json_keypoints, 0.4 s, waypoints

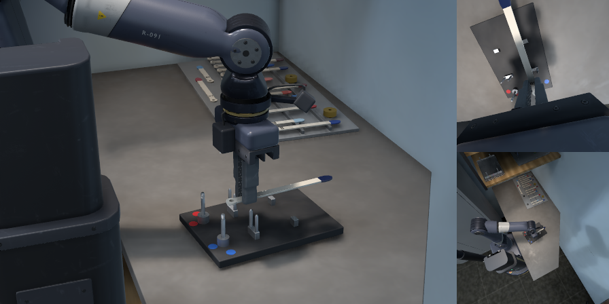R -36 -292 870, 0 0 -100, -99 -14 0, 11. Base. Camera -954 25 1402, 86 -27 -43, -31 -95 -1
{"arm": {"points": [-36.4, -292.0, 990.5, -20.9, -290.2, 870.5, -51.6, -294.5, 870.5]}, "base": [0.0, 0.0, 0.000]}

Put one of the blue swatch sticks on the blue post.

{"arm": {"points": [-40.2, -284.5, 984.5, -30.2, -283.4, 864.5, -50.0, -286.2, 864.5]}, "base": [0.1, 0.0, 0.000]}
